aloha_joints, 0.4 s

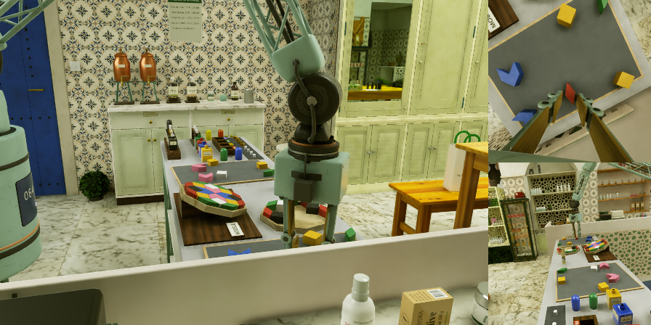R joints 31 55 97 0 28 -84, 729 -427 793, 0 0 -100, 79 -61 0, 39. Torso joints 165. Camera 449 -1046 1204, 23 93 -27, 97 -24 1
[0.549, 0.964, 1.689, 0.003, 0.491, -1.466, 0.22, 0.165]

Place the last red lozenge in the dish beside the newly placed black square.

[0.549, 0.964, 1.689, 0.004, 0.490, -1.467, 0.00, 0.165]
